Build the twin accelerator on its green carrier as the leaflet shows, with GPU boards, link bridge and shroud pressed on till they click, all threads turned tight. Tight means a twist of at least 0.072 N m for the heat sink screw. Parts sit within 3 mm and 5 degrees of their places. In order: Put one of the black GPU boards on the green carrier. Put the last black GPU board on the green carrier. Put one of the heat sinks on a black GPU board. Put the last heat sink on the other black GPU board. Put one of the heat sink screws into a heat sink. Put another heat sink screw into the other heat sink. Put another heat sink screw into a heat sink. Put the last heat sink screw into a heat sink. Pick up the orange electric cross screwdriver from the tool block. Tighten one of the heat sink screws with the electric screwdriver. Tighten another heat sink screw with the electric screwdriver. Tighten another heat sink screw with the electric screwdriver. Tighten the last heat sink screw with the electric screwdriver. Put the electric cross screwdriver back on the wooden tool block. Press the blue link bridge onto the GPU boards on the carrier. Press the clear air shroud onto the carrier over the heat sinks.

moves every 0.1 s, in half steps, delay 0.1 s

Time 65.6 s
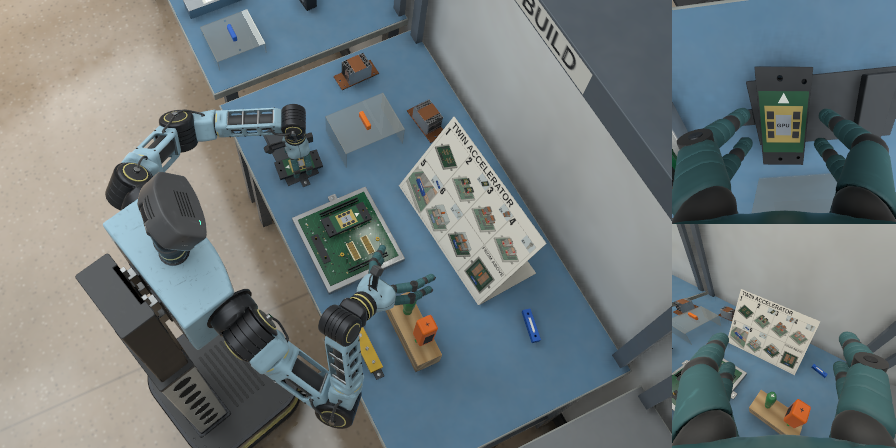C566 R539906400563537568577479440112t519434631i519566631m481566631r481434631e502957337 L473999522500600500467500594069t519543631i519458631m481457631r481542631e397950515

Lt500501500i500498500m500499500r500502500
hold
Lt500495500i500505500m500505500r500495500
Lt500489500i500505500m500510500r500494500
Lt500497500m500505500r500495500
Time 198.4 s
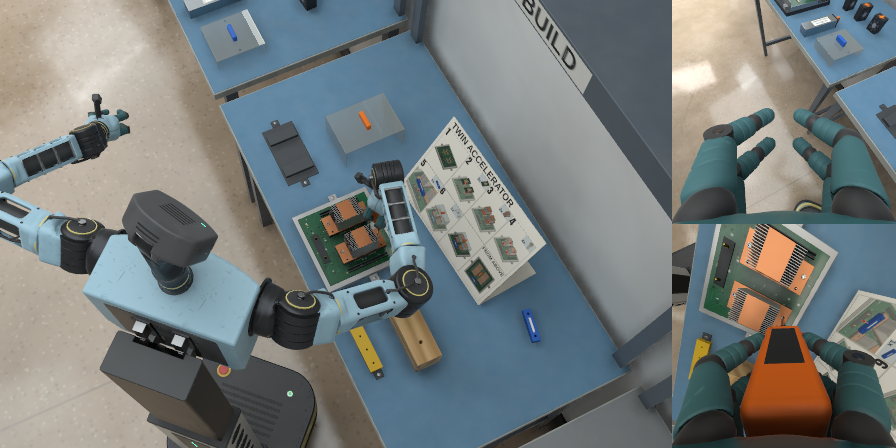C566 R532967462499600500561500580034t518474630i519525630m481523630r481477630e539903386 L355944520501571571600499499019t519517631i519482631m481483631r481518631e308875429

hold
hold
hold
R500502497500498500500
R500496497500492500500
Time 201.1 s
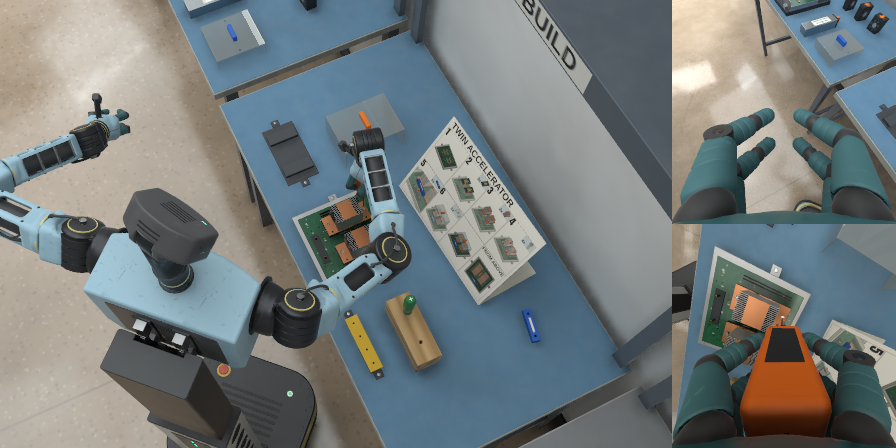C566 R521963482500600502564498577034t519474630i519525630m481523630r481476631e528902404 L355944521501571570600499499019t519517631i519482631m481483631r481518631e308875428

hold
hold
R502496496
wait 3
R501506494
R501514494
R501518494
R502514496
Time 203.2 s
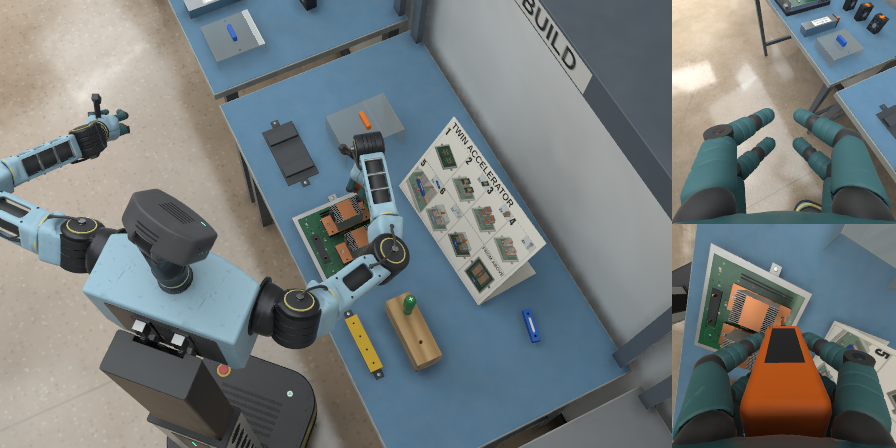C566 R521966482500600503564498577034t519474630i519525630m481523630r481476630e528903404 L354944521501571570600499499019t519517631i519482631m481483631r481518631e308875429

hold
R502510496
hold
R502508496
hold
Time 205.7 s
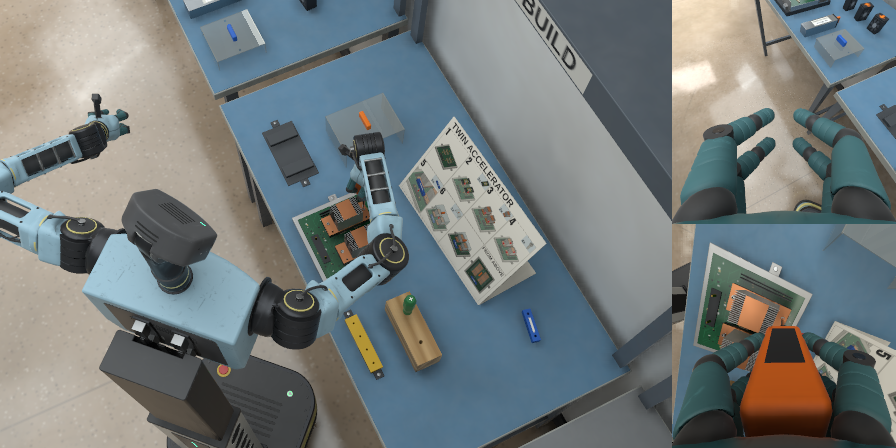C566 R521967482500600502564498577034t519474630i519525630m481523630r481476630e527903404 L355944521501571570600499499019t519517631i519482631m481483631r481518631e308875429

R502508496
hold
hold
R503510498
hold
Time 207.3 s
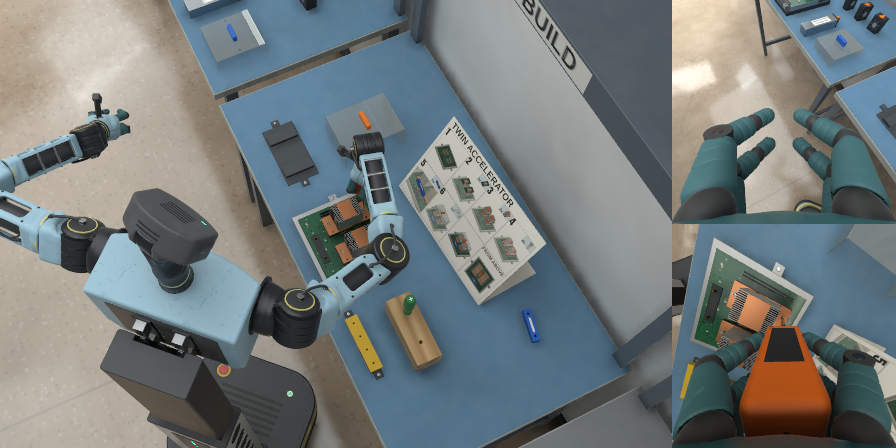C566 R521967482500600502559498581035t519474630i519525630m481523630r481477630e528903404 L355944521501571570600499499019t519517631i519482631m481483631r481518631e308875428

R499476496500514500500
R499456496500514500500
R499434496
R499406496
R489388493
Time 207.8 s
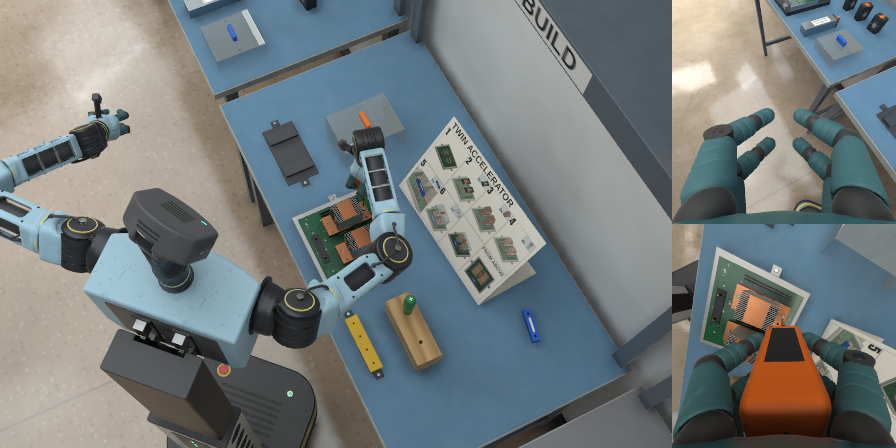C566 R521957482500600502564498577035t519474630i519525630m481523630r481477630e530900404 L355944521501571570600499499019t519517631i519482631m481483631r481518631e308875428

R460396478
R425418460
R396456447
R384490441
R399526450
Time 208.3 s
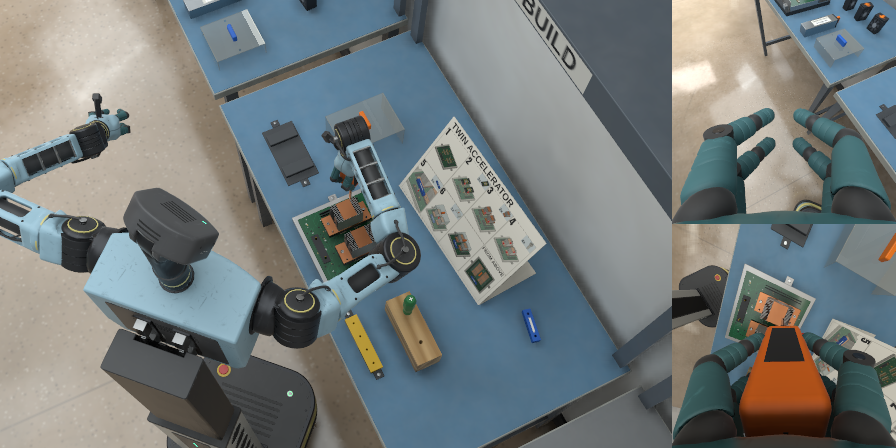C566 R506943475501600503564497577034t519474630i519525630m481523630r481477630e533898402 L355944521501571570600499499019t519517631i519482631m481483631r481518631e308875428

R426554462e483538495
R459574477
R479584486
R494578492498500501500
R498564494
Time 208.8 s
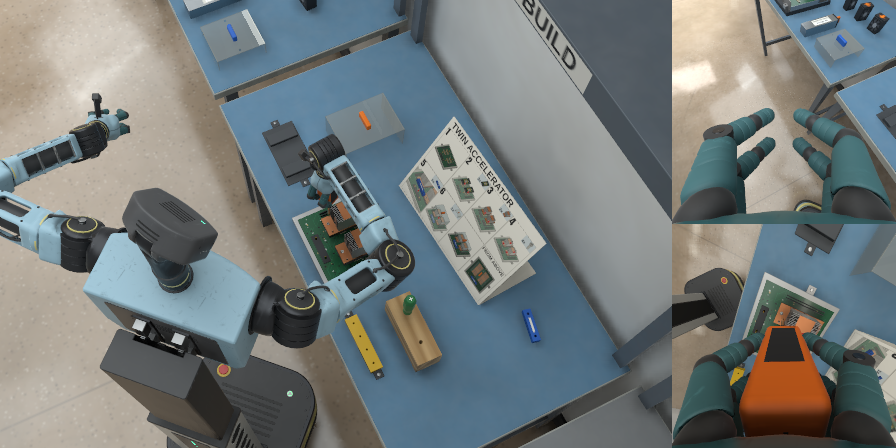C566 R496955471501600502564498577034t519474630i519525630m481523630r481477630e530904401 L355944521501571570600499499019t519517631i519482631m481483631r481518631e308875428

R501540494
hold
R500504497
hold
hold
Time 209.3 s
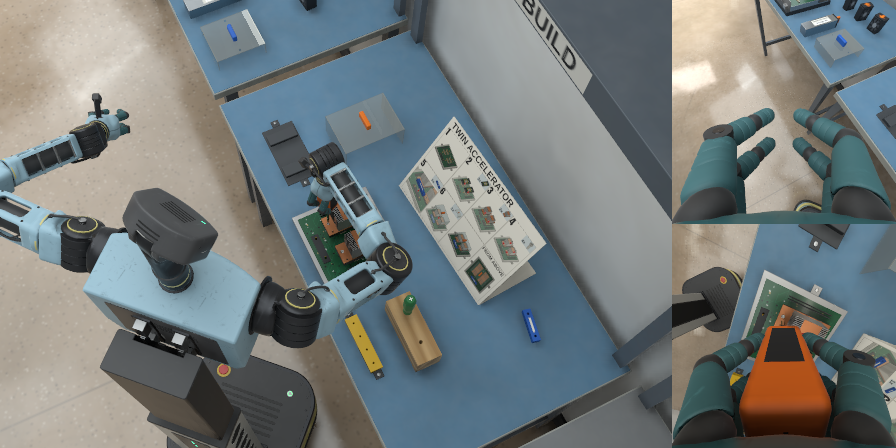C566 R496963470500600501564499577034t519474630i519525630m481523630r481477630e529906400 L355944521501571570600499499019t519517631i519482631m481483631r481518631e308875428

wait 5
R500506497
R500514497
R500518497
R500514497
R500508497
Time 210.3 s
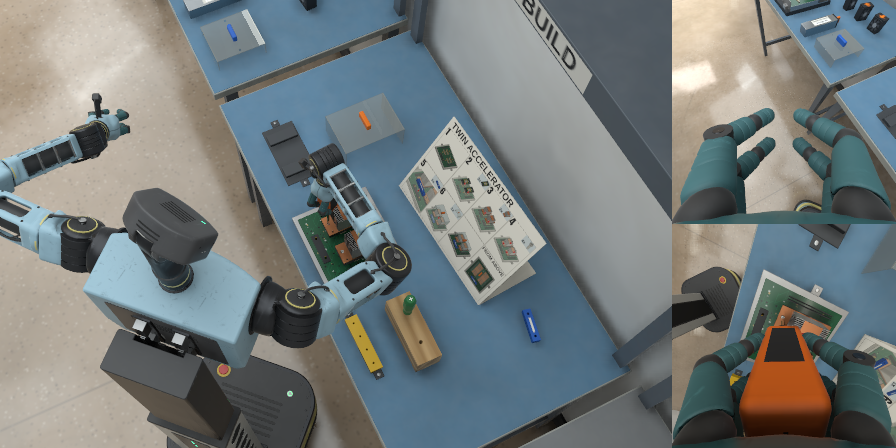C566 R496965470501600501564499577034t519474630i519525630m481523630r481477630e528907400 L355944521501571570600499499019t519517631i519482631m481483631r481518631e308875428

hold
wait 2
R502502496
R502506496
hold
R500508497
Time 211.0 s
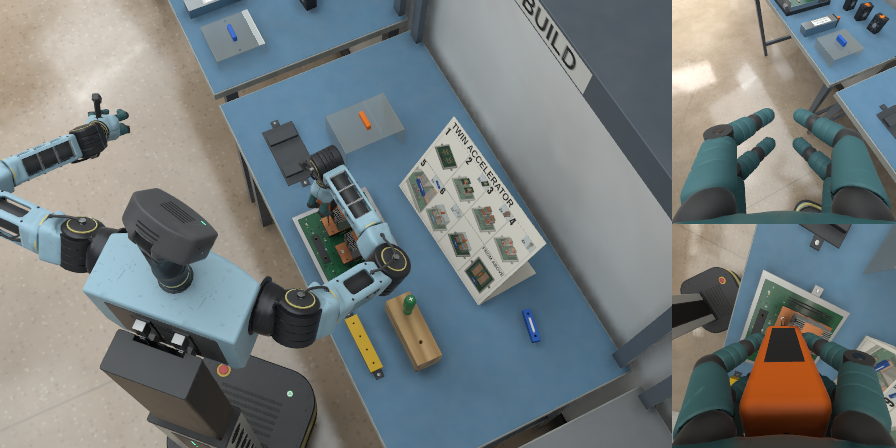C566 R496966470500600502564498577034t519474630i519525630m481523630r481477630e528907400 L355944521501571570600499499019t519517631i519482631m481483631r481518631e308875429

hold
hold
R503508498
hold
hold
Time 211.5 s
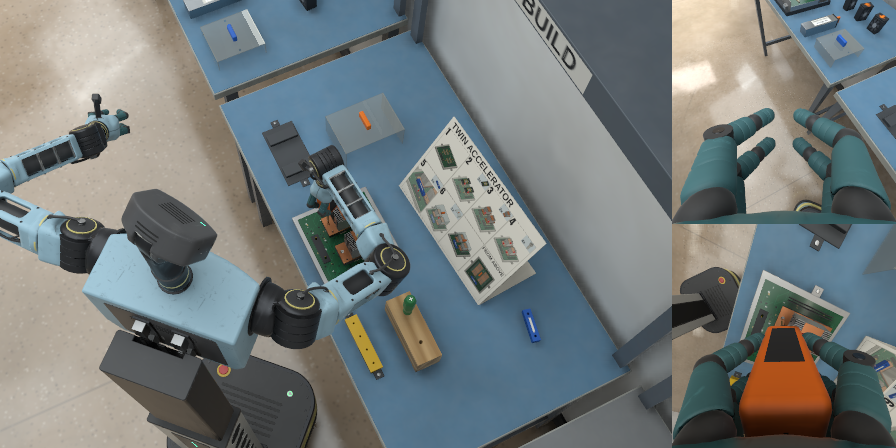C566 R496966471501600502564498577034t519474630i519525630m481523630r481477630e528907400 L355944521501571570600499499019t519517631i519482631m481483631r481518631e308875429

R502508496
hold
hold
hold
R502508496
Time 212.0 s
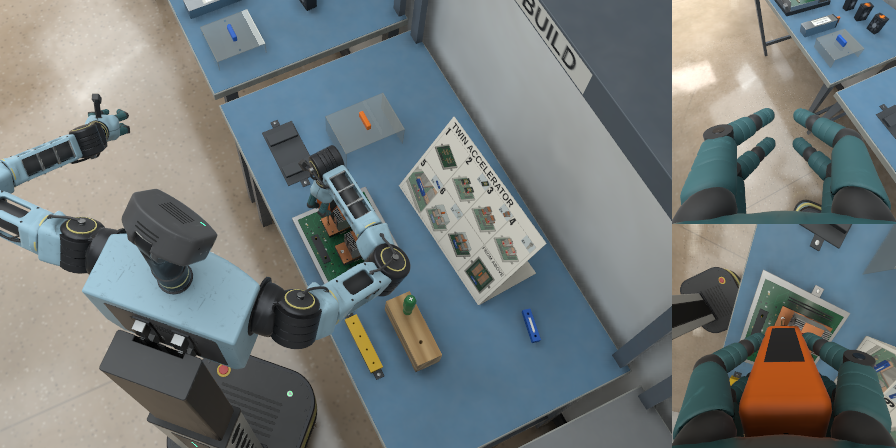C566 R496966470500600502564498577034t519474630i519525630m481523630r481477630e528907400 L355944521501571570600499499019t519517631i519482631m481483631r481518631e308875429

hold
hold
hold
R503508498
hold
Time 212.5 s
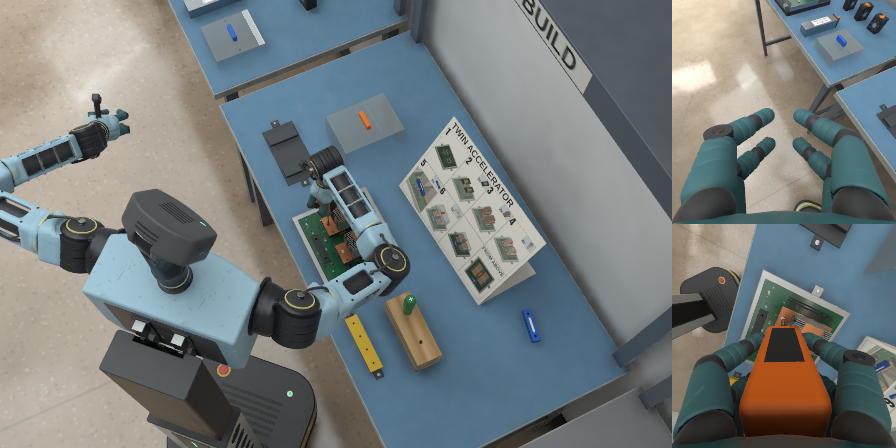C566 R496966470500600502564498577034t519474630i519525630m481523630r481477630e528908400 L355944521501571570600499499019t519517631i519482631m481483631r481518631e308875429

hold
R500508497
hold
hold
R502508496
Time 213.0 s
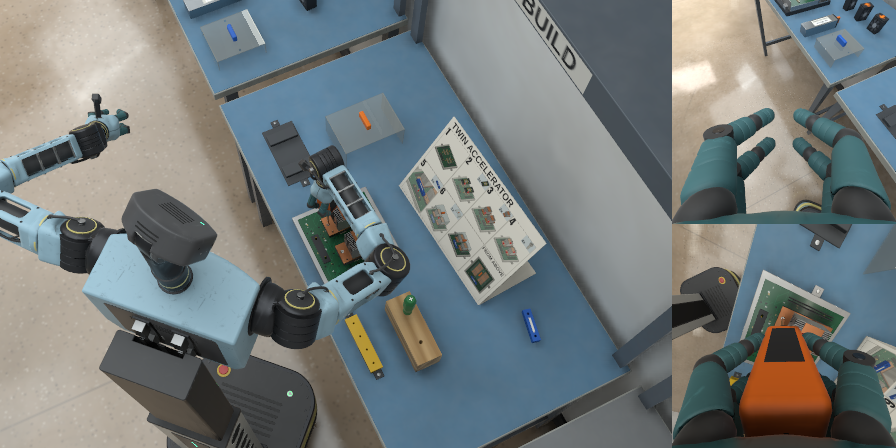C566 R496966471500600502564498577034t519474630i519525630m481523630r481477630e528908400 L355944521501571570600499499019t519517631i519482631m481483631r481518631e308875429

hold
hold
R502508496
hold
hold
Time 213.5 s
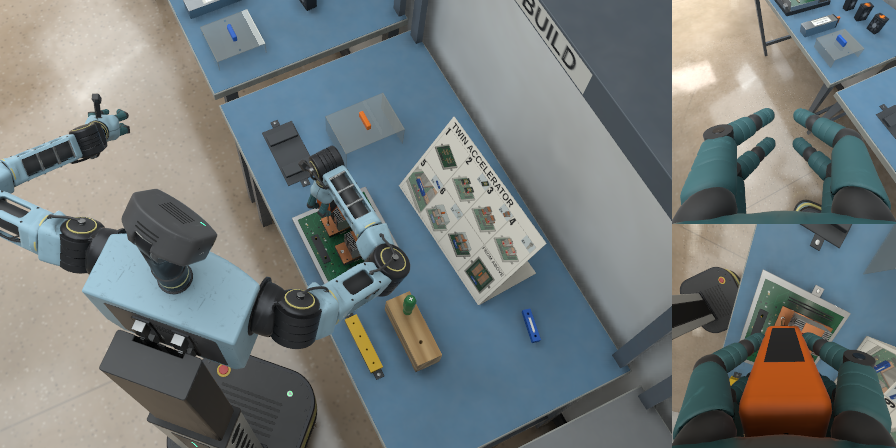C566 R496967470500600502564498577034t519474630i519525630m481523630r481477630e528908400 L355944521501571570600499499019t519517631i519482631m481483631r481518631e308875429

hold
R503510498
hold
R500508497
hold
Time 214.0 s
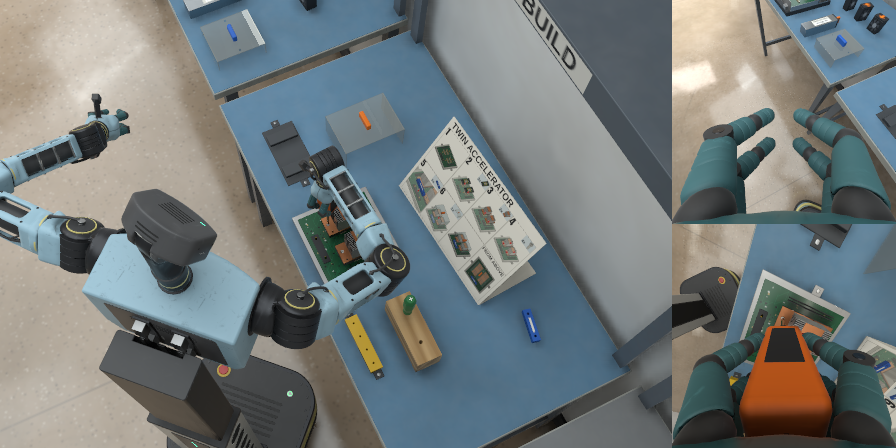C566 R496967470500600502564499577034t519474630i519525630m481523630r481477630e528908400 L355944521501571570600499499019t519517631i519482631m481483631r481518631e308875429

hold
R502508496
hold
hold
hold
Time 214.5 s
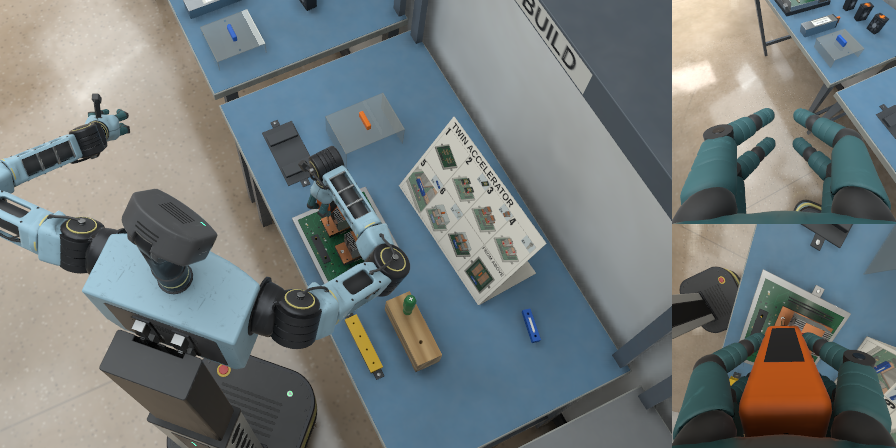C566 R496967470501600502564498577034t519474630i519525630m481523630r481477630e528908400 L355944521501571570600499499019t519517631i519482631m481483631r481518631e308875429

hold
hold
R503508498
hold
Ri501453469m501456472r501543473
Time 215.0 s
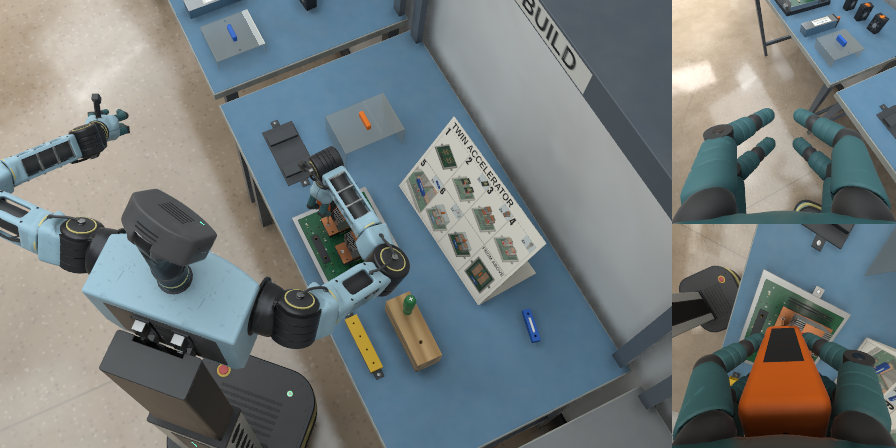C566 R496967470501600502563498578034t518474630i519525630m481523630r481477630e528908400 L354944521501571570600499499019t519517631i519482631m481483631r481518631e308875429

hold
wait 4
R502504496500496500500
R502498496500490500500
R500494497
R500488497i501453469m501457473r501543473
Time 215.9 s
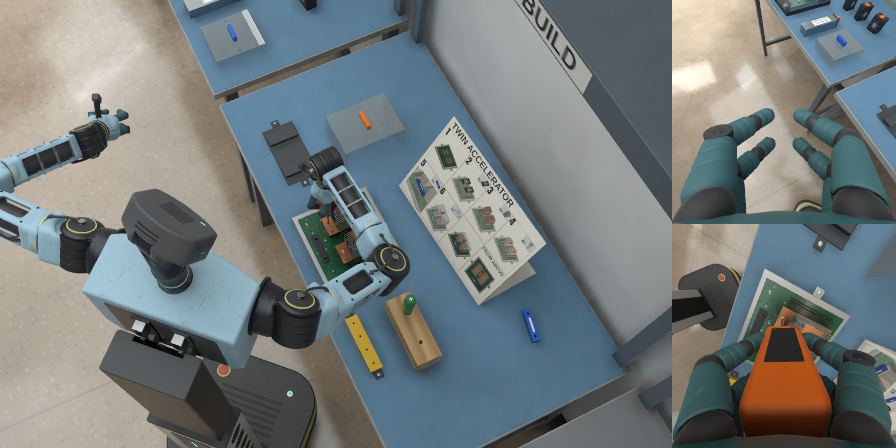C566 R496967470501600502560498580034t519474630i519525630m481523630r481477630e528907400 L355944521501571570600499499019t519517631i519482631m481483631r481518631e308875429

R501480494500506500500
R504472489500514500500
R515470465
R528474439501508502500
R543486412
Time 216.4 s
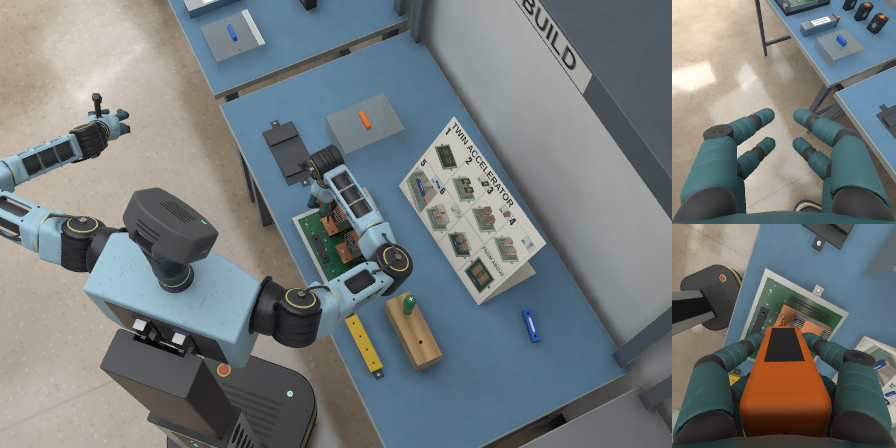C566 R497964469501600502563498578034t519474630i519525630m481523630r481477630e530906399 L355944521501571570600499499019t519517631i519482631m481483631r481518631e308875428

R548496400
R545500408
R534502427
R521500455
hold
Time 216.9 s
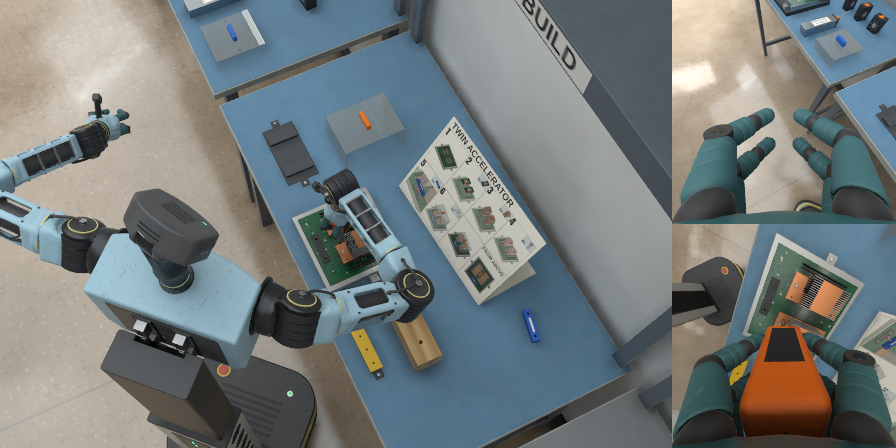C566 R505962452500600503564498577034t519474630i519525630m481523630r481477630e540904382 L355944521501571571600499499019t519517631i519482631m481483631r481518631e308875428

hold
hold
hold
R501498494
hold
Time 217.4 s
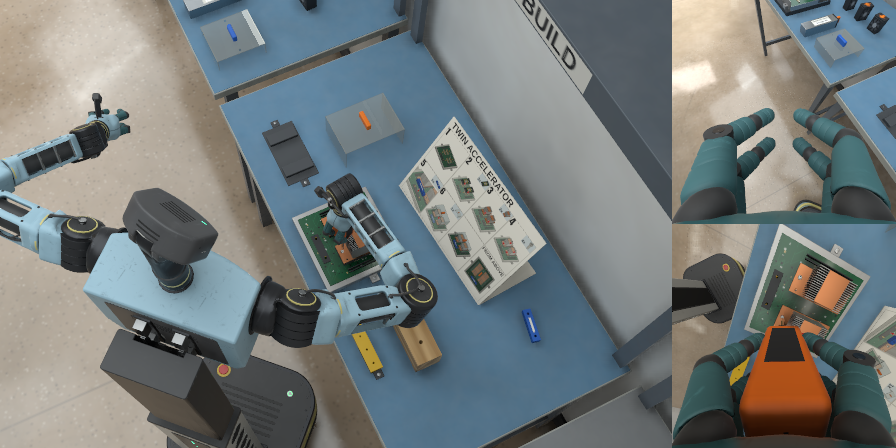C566 R506962450500600502564499577034t519474630i519525630m481523630r481477630e542903380 L355944521501571570600499499019t519517631i519482631m481483631r481518631e308875429

hold
hold
hold
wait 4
R499506498
R497514500
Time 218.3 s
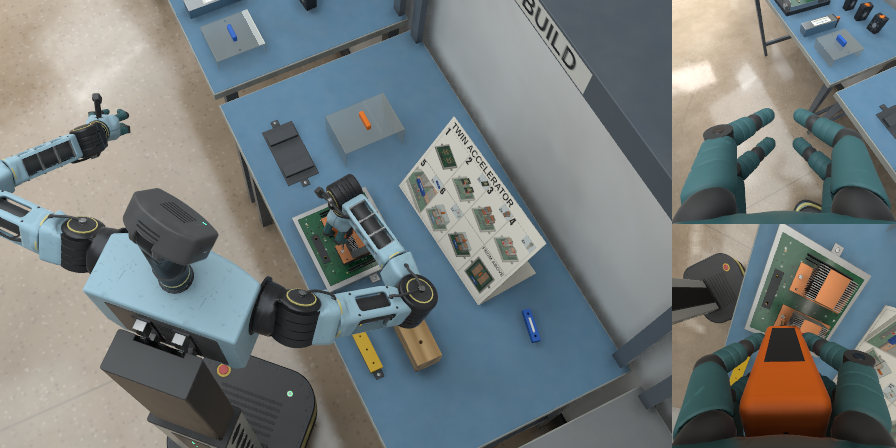C566 R506963449500600502564499577034t519474630i519525630m481523630r481477630e542903380 L355944521501571570600499499019t519517631i519482631m481483631r481518631e308875429

R499518498
R499514498
R500508497
hold
hold
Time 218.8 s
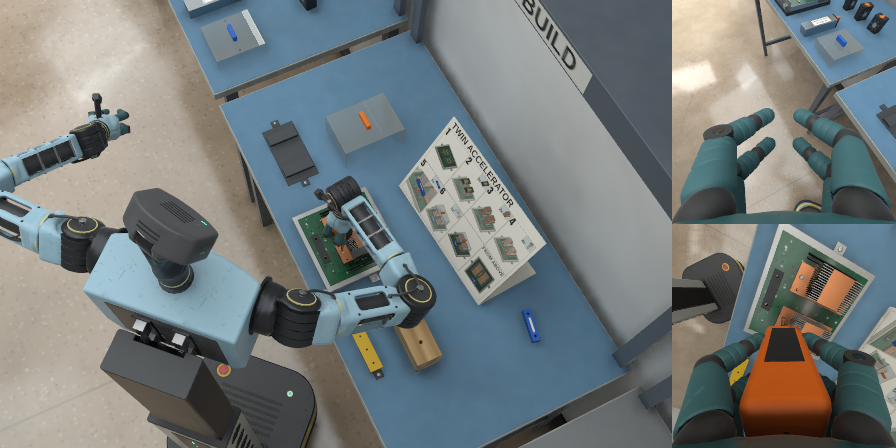C566 R506966450500600502564499577034t519474630i519525630m481523630r481477630e541904380 L355944521501571570600499499019t519517631i519482631m481483631r481518631e308875429

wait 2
R500502497
R500506497
R500510497
hold
R502510499
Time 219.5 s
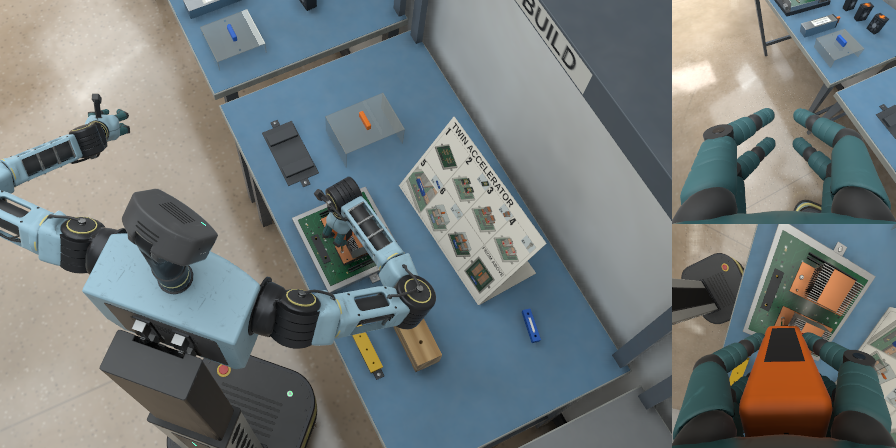C566 R506966450500600502564498577034t519474630i519525630m481522630r481477630e541904380 L355944520501571571600499499019t519517631i519482631m481483631r481518631e308875429

hold
hold
hold
R502508496
hold
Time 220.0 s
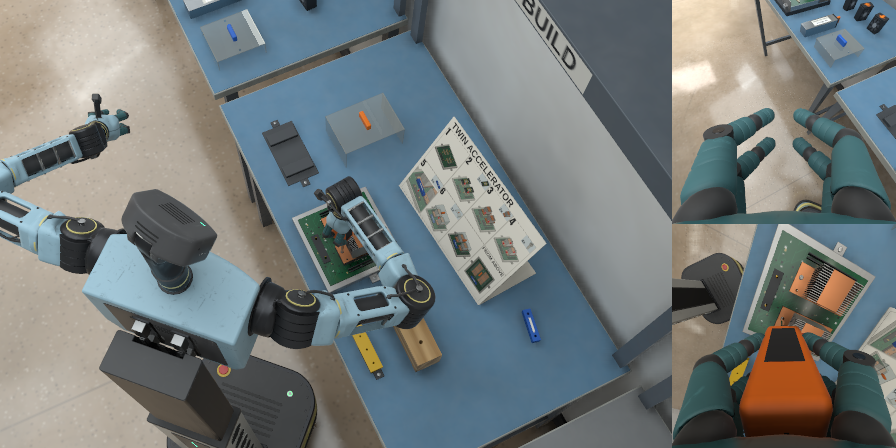C566 R506966450500600502564499577034t519474630i519525630m481522630r481477630e541904381 L355944521501571570600499499019t519517631i519482631m481483631r481518631e308875429

hold
hold
hold
R500508497
hold
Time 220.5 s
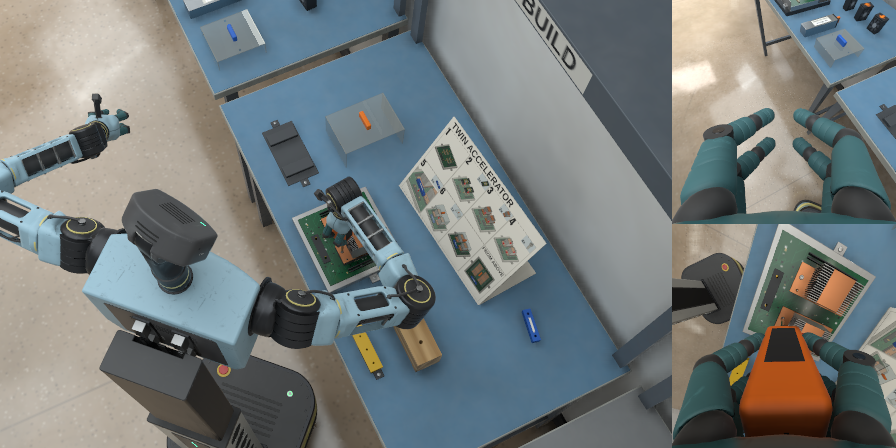C566 R506966450500600502564499577034t519474630i519525630m481522630r481477630e541904380 L355944521501571570600499499019t519517631i519482631m481483631r481518631e308875429

hold
hold
R502508496
hold
R502510496i501453469m501457473r501543473
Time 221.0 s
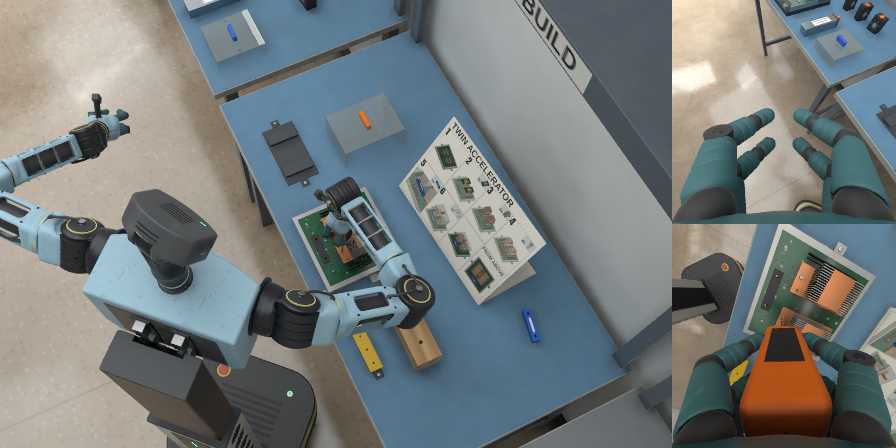C566 R506967450500600502564498577034t519474630i519525630m481522630r481477630e541904380 L355944521501571570600499499019t519517631i519482631m481483631r481518631e308875429

Ri501453469m501457473r501543473
R500508497i501453469m501457473r501543473
Ri501453469m501457473r501543473
Ri501453469m501457473r501543473
Ri501453469m501457473r501543473
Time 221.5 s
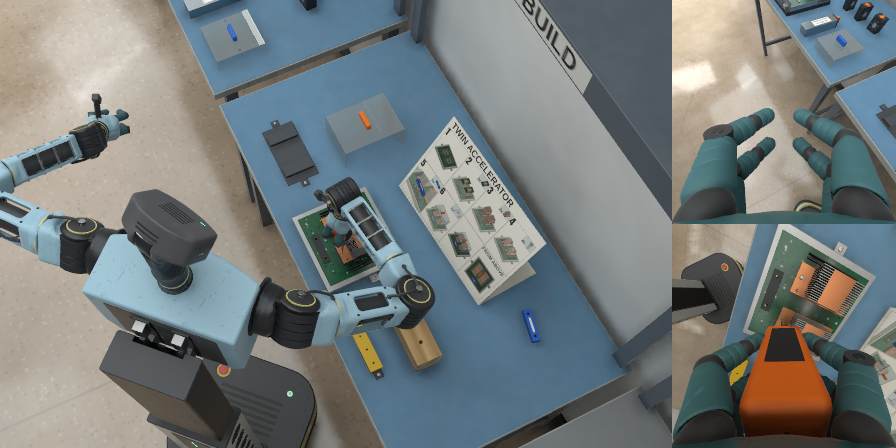C566 R506967450500600502564498577034t519474630i519525630m481522630r481477630e541905381 L355944521501571570600499499019t519517631i519482631m481483631r481518631e308875429

R502508496i501453469m501457473r501543473
Ri501453469m501457473r501543473
R502508496i501453469m501457473r501543473
Ri501453469m501457473r501543473
R500510497i501453469m501457473r501543473
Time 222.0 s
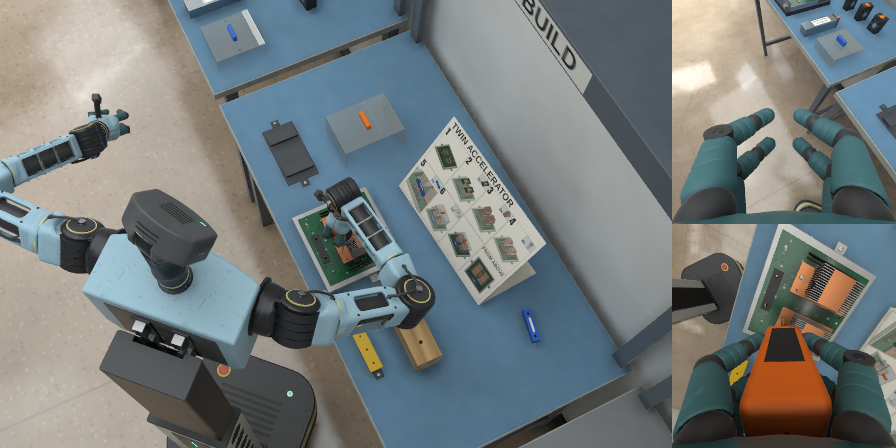C566 R506967450500600502564498577034t519474630i519525630m481522630r481477630e541905380 L355944521501571570600499499019t519517631i519482631m481483631r481518631e308875429

Ri501453469m501457473r501543473
R500508497i501453469m501457473r501543473
Ri501453469m501456472r501543473
Ri501453469m501456472r501543473
Ri501454469m501456472r501543473
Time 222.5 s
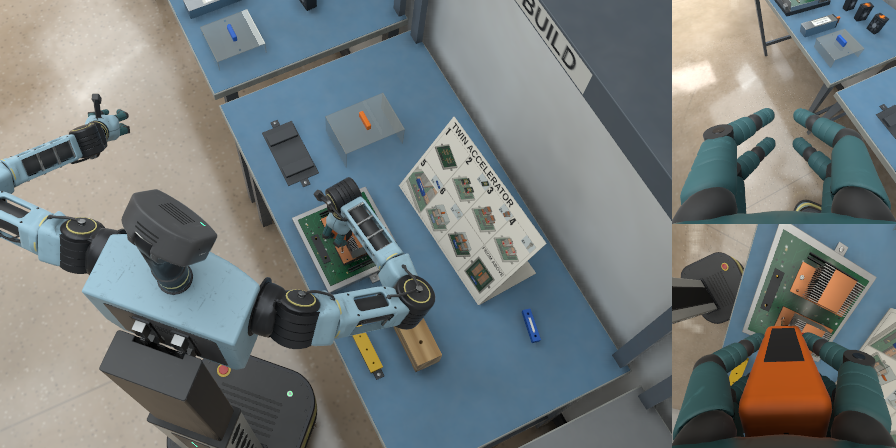C566 R506967450500600502563498578034t519474630i519525630m481523630r481477630e541905381 L355944521501571570600499499019t519517631i519482631m481483631r481518631e308875429

R503510498i501454469m501456472r501543473
Ri501454469m501456473r501543474
R503508498i501453469m501456473r501543474
hold
Ri501454469m501456472r501543473
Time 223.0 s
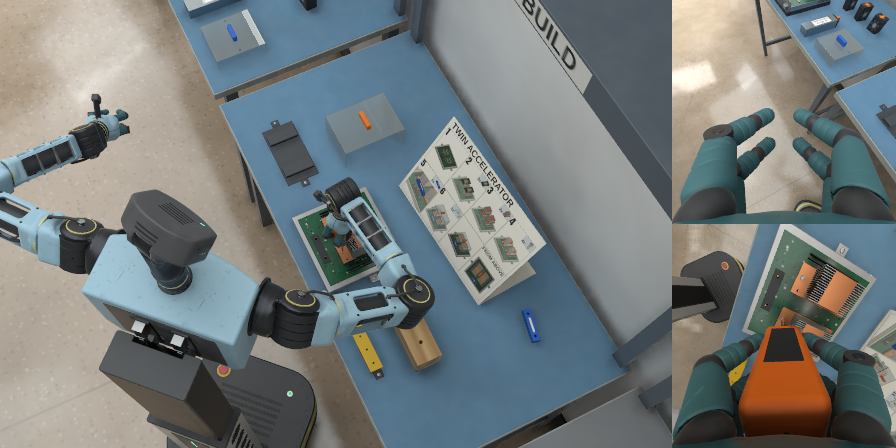C566 R506967450500600502562498578034t518474630i519525630m481523630r481477630e541905381 L355944521501571570600499499019t519517631i519482631m481483631r481518631e308875429

Ri501454469m501456472r501543473
Ri501454469m501456472r501543473
Ri501454470m501456473r501543474
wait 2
Re492518496
R500508497e481540489
Re469560484
Re458572480
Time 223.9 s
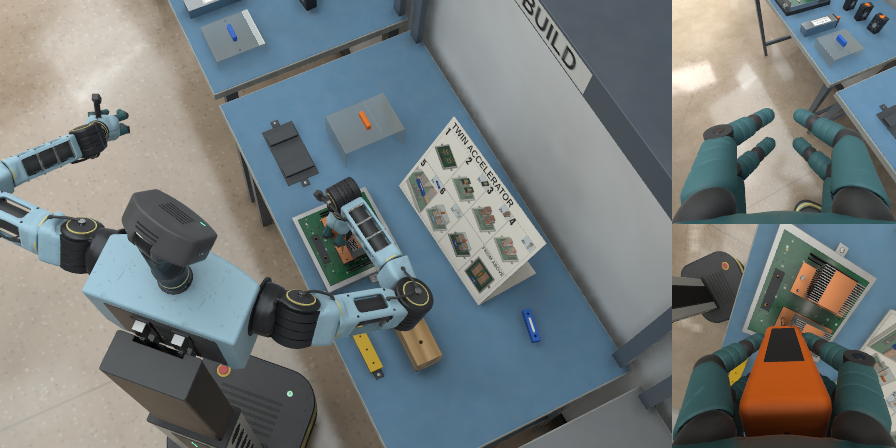C566 R506967450500600502562499578034t518474630i519525630m481523630r481477630e540907380 L355944521501571570600499499019t519517631i519482631m481483631r481518631e308875429

Re449576481
Re441578481
Re435574483
R502510496e447556488
hold
